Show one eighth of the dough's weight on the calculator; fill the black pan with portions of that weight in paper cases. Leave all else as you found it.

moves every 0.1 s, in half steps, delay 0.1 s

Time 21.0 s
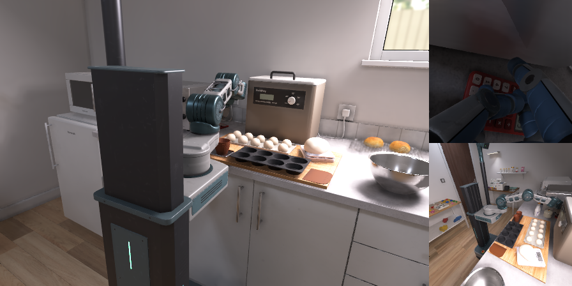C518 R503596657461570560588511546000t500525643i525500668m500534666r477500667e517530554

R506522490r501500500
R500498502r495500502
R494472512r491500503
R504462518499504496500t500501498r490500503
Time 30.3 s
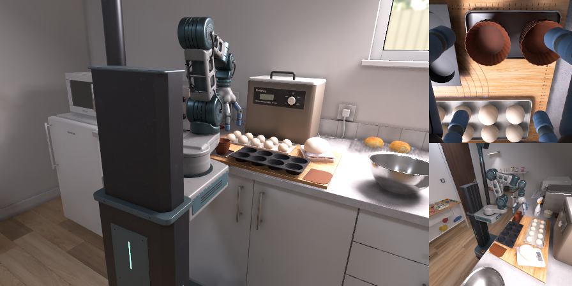C518 R512575537500600500478500597126t500428658i572500658m500573657r428500658e485485475

R500532480t500511500i489500500m500488500r511500500e422496538
R497520486t500511500i489500500m500488500r511500500e416490554
R498514484t500511500i490500500m500488500r511500500e439492538
R502512481t500506499i490500499m500490499r509500499e469496517
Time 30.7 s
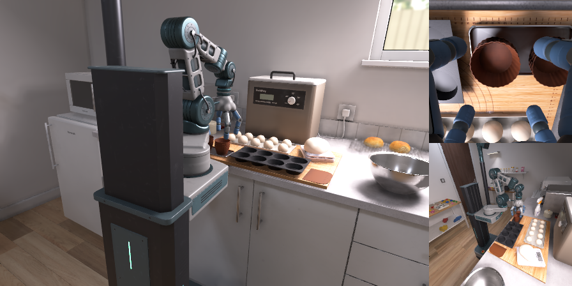C518 R511580533500600500477500597098t500441658i559500658m500559658r441500658e470484483

R503512485t500504500i496500500m500496500r504500500e489498505
Rt500509498i487500498m500487498r513500498
Rt500501500i501500500m500500501r501500500
Rr498500500
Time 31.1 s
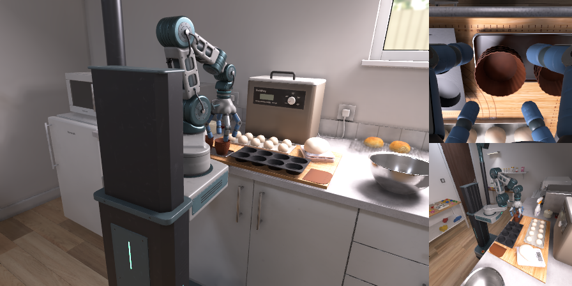C518 R511582531500600500478500597081t500449657i549500657m500549657r451500657e469484484

Rm500505501
Rt500501500i499500500m500499500r501500500
R500508500t500505500i495500500m500495499r505500500
R502520500e499494521
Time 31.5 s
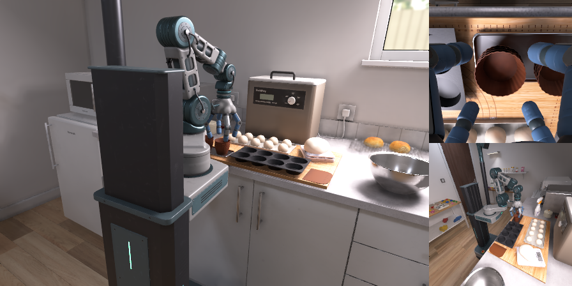C518 R511582532500600500478500597084t500448657i552500657m500551658r449500657e469484484

R502526500t500505500i495500500m500495500r505500500e498492529
R500524500t500505500i495500500m500495500r505500500e499494525
R500516500t500505500i495500500r505500500e501496514
Rt500505500i495500500m500495500r505500500
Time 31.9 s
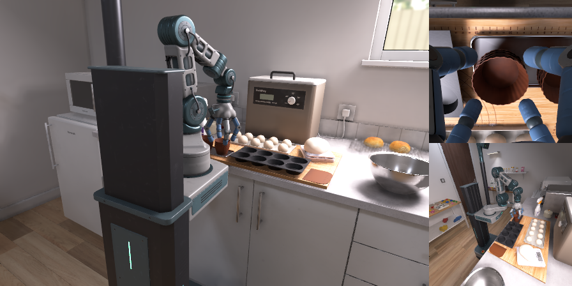C518 R512587531500600500478500597072t500454657i546500657m500546657r454500657e469483489

Rt500505500i495500500m500495500r505500500
Rt500505500i495500500r505500500
Rt500504500i495500500m500496500r505500500
Rt500501500i498500500m500498500r502500500
